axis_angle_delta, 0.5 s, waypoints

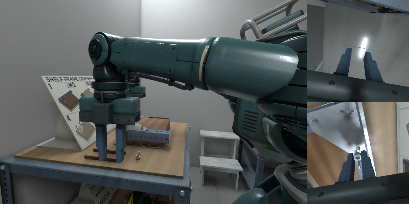R 577 -60 965, 0 1 -100, 100 -2 0, 15. L 486 361 968, 0 0 -100, -100 0 0, 27. Base. Camera 337 688 1133, 19 -97 -15, -98 -19 2

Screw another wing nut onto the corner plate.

right position: 0.2 0.2 -0.8; rotation: 0.64 -0.16 -0.75 0.1; gripper: 0.7
base: 0.0 0.0 0.0
